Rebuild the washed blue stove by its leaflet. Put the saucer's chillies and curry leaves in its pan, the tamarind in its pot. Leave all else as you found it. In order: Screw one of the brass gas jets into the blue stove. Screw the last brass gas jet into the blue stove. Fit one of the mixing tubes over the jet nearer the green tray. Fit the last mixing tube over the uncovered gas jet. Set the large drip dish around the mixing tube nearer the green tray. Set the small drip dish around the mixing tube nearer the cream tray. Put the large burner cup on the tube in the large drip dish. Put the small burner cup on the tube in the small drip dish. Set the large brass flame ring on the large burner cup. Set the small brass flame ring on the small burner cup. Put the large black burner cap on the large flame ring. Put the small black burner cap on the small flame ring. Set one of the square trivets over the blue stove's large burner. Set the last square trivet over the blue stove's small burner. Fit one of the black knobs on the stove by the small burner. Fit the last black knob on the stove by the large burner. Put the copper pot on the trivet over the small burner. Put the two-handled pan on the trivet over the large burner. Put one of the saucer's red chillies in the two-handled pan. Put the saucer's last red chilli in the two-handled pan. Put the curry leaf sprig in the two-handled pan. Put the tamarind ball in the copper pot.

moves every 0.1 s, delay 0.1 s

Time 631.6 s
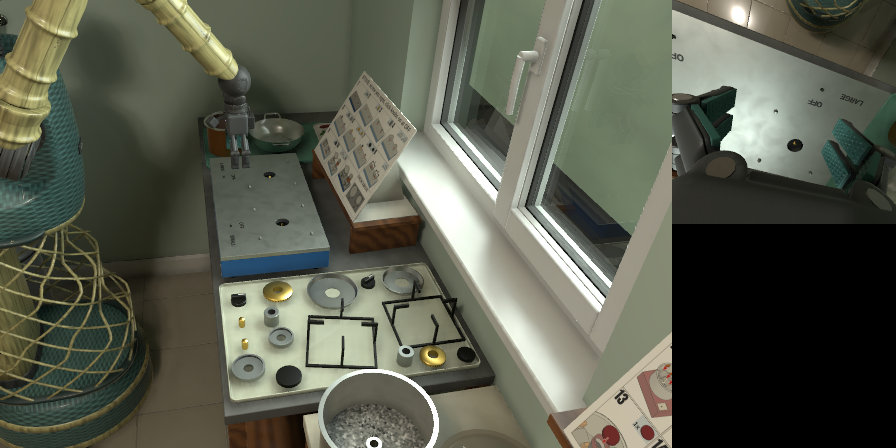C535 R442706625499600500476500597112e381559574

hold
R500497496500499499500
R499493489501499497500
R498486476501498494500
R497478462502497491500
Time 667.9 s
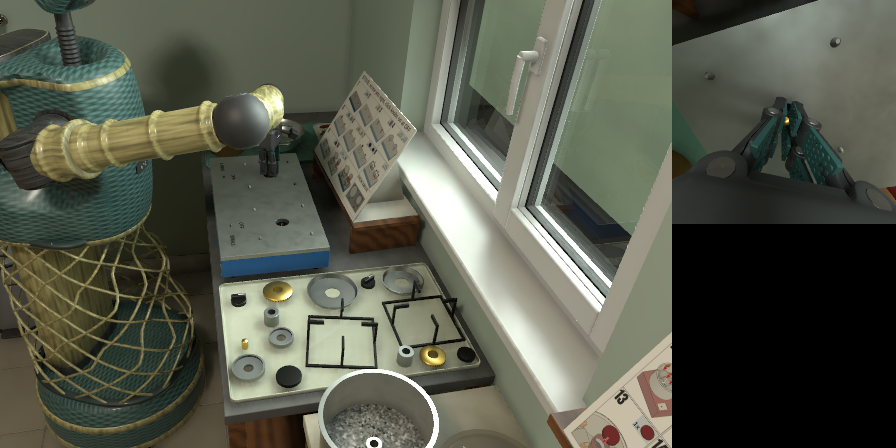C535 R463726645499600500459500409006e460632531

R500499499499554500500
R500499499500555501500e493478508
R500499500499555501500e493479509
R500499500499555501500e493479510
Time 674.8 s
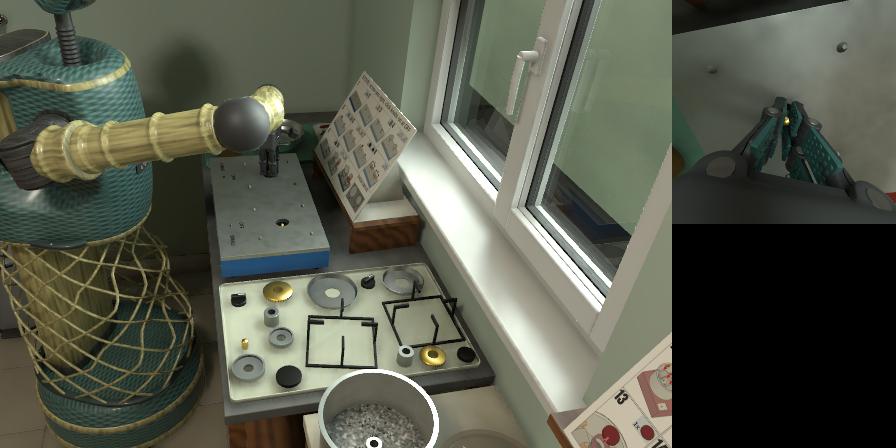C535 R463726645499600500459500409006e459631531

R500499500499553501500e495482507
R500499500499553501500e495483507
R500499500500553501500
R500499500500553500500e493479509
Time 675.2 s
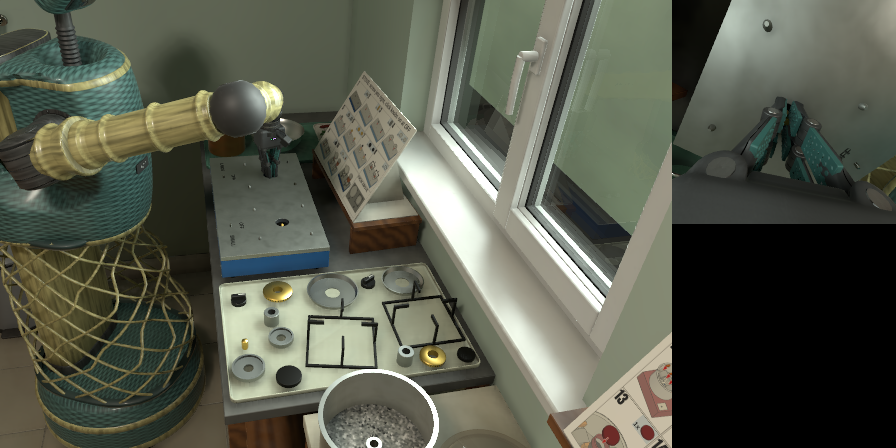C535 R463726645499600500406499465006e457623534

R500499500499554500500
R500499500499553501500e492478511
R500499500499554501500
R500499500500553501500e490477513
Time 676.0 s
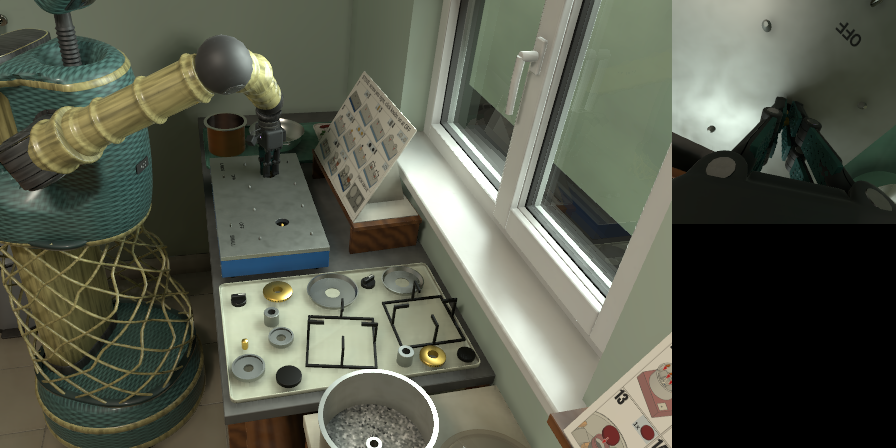C535 R463726645499600501458499591006e450606543

R500499500500535500500
R500499500500519500500
R500499500499511500500
R500499500499509500500
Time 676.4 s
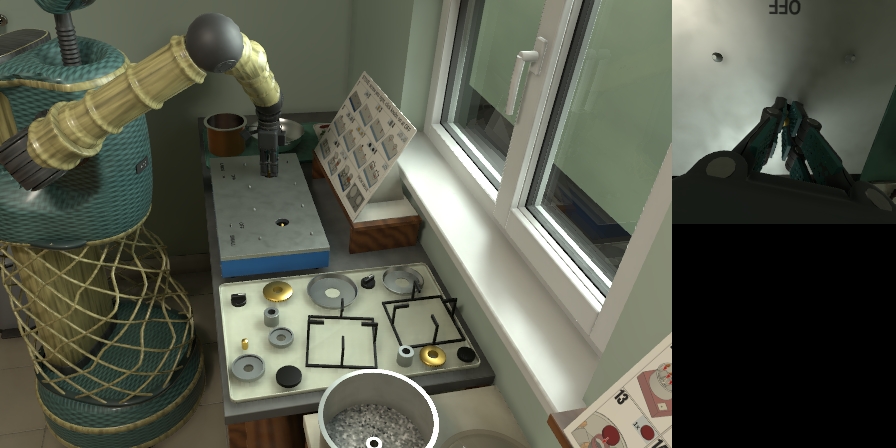C535 R463726645500600501511499599006e445597550

R500499500500507500500
R500499500500504500500
R500500500500503500500
R500500500500503500500
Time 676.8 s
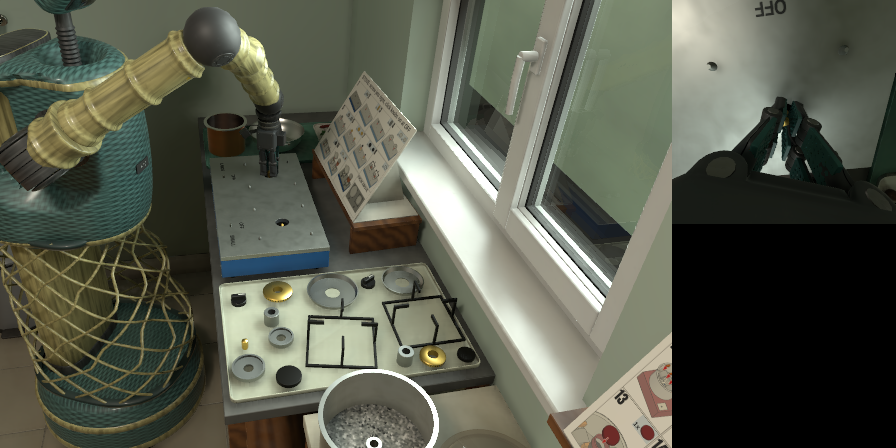C535 R463726645500600500519500598006e444596551

R500500500500503500500
R500500500500500500500
hold
hold
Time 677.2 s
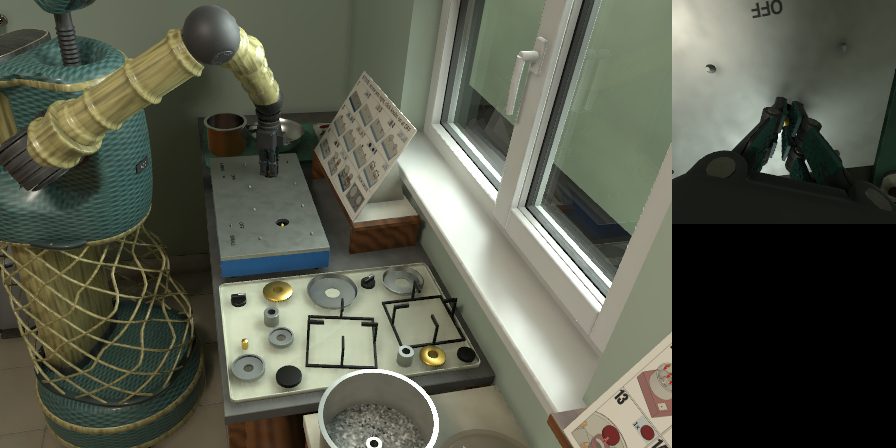C535 R463726645500600500521500598006e444595552

hold
hold
R500500500500500500517
hold
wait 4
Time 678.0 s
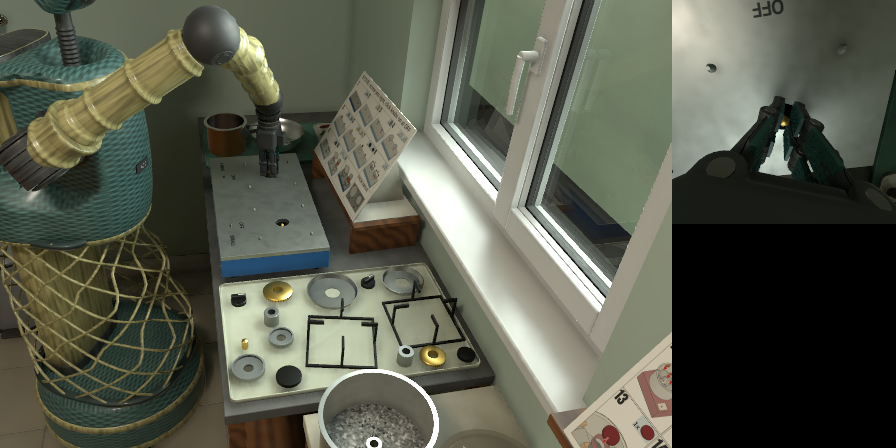C535 R463726645500600501521500598020e444595552

hold
hold
R500492500
R500482499
R500470493500497500500e491489480
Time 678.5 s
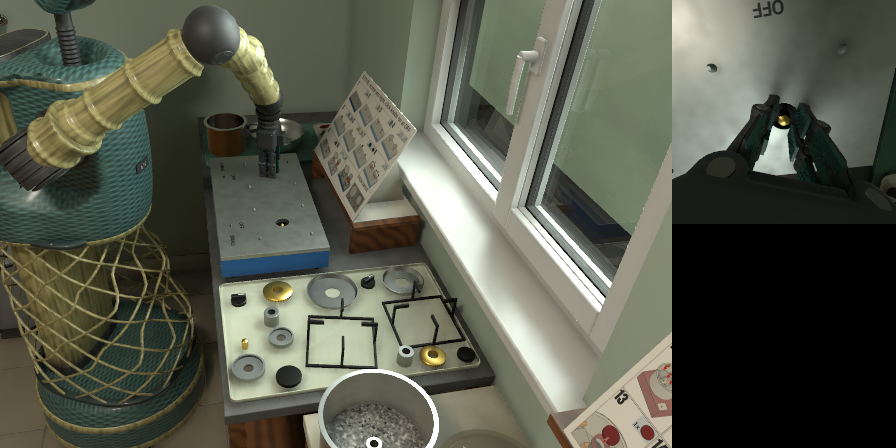C535 R463724645500600500521500598023e442594550

R499464483500493500525e489489468
R500474464500487500500e490494454
R500488448500482500500e492502442
R500499439500478500500e492509436
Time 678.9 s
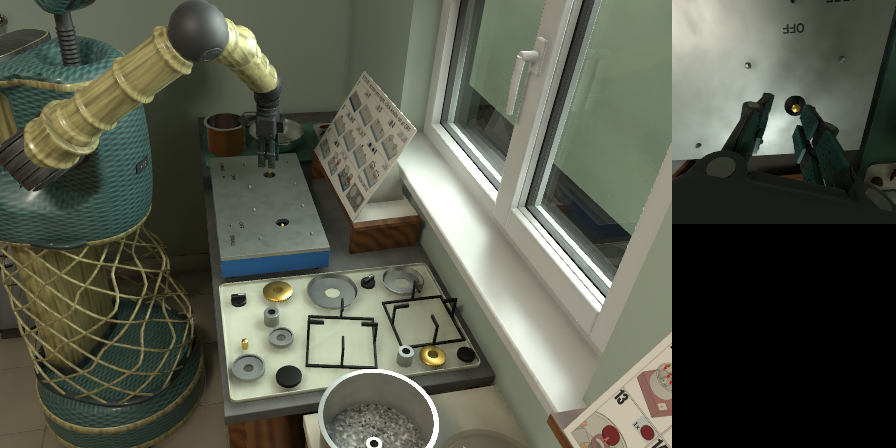C535 R463712634500600501507499600048e438591531

R500504437500477500500e490512436
R499505437499477500500e487514437
R499505437499477500500e483515437
R500505436499477500500e479517437
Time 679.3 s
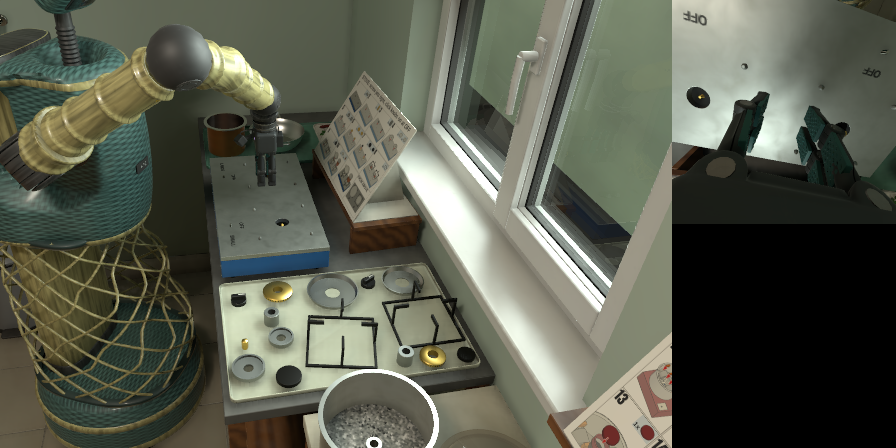C535 R463713608500600501474499597048e432597504

R500505435499476500500e475518438
R500505436499477499500e471519441
R500505437499477499500e468520443
R500505436499477500500e465521445
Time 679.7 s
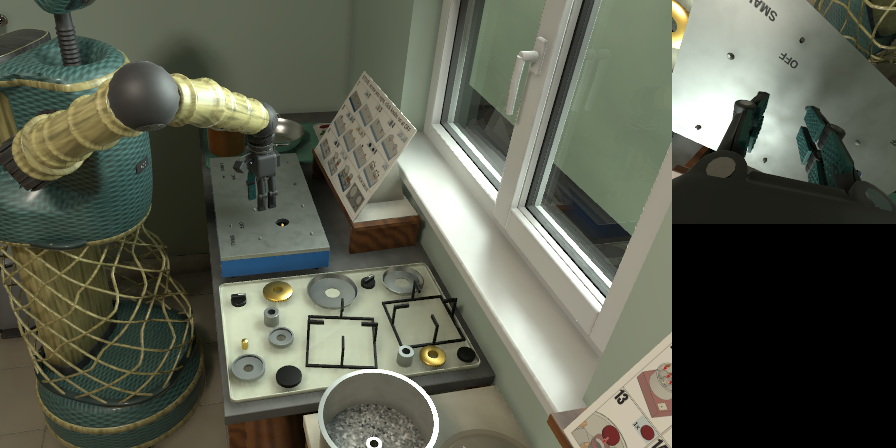C535 R463715584500600501446499584048e423603483

R500505436499477500500e462522448
R499505436498477500500e460523452
R499505436498476500500e457524454
R500505437499477500500e456524458
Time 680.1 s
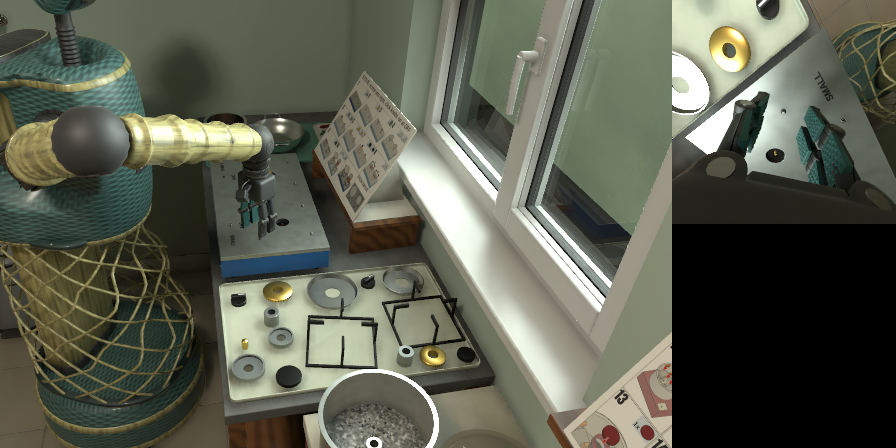C535 R462717556500600501421499561048e407613460

R500505437499477500500e456525462
R500504436499477500500e455524466
R500505436499477500500e455523470
R500505436499477499500e456523475
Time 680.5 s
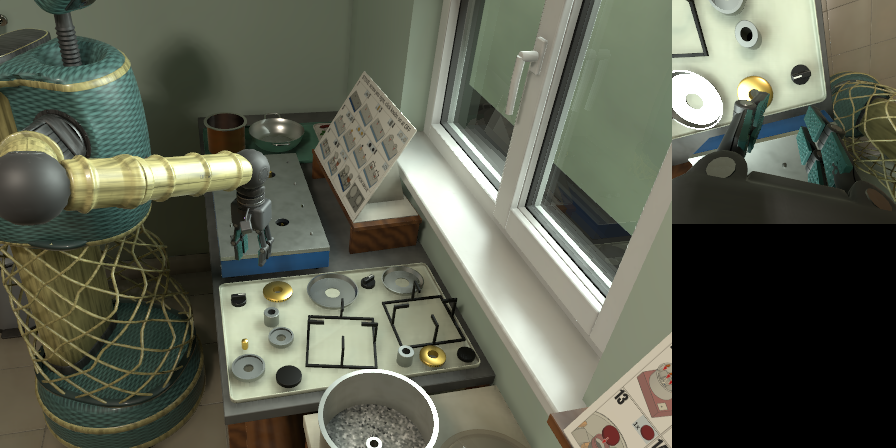C535 R462719529500600501405499530048e387624443

R500505437498477499500e457524477
R500505437498477500500e460525480
R500507439499478500500
R500517448499481500500
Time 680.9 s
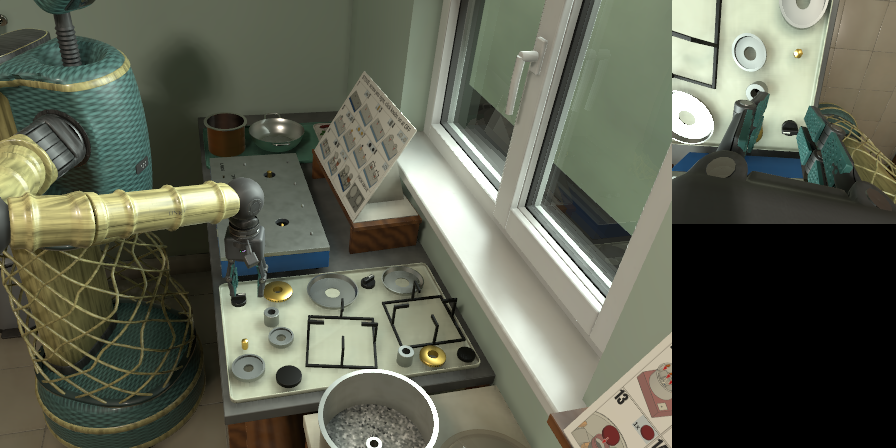C535 R462722499500600501400500492048e364638431

R500527462499486500500
R501528479498492500500
R501521492
R501510499
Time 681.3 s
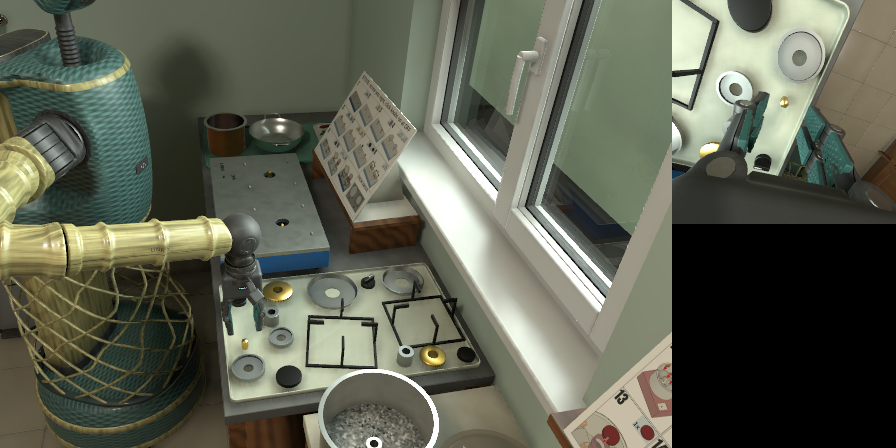C535 R462731486499600501403500475048e361642429

hold
hold
hold
R500505502500500500485e501505499
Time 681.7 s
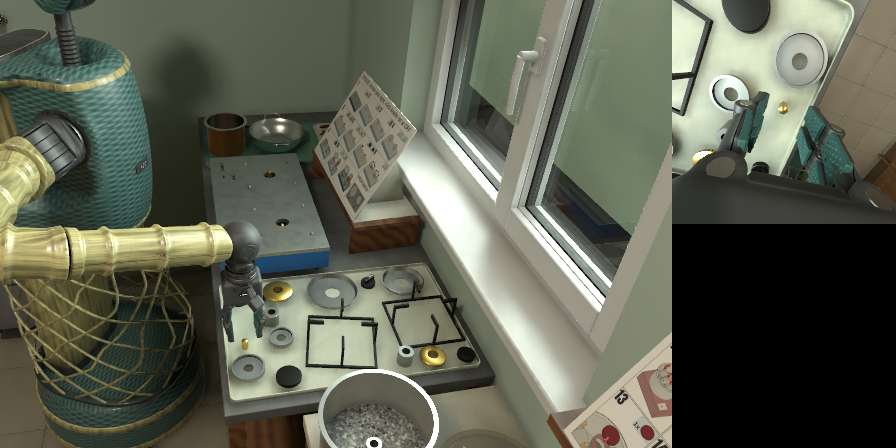C535 R462734485500600500403500475048e361643429

R500510502500500500473
R500516502
R500517502
R500516501
